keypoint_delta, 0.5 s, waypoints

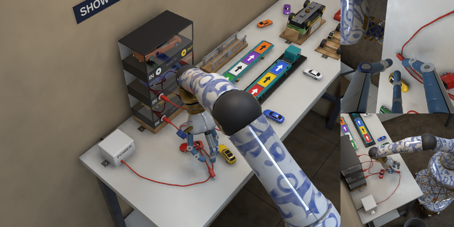R 70 888 640, 22 84 -49, -34 54 77, 25, tips 0 -20 146, 18 10 146, -18 10 147. Base. Camera 955, -4 73 68, 100 6 0

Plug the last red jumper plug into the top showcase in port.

R506540481499498496496502503t500500500i501501500m500501500
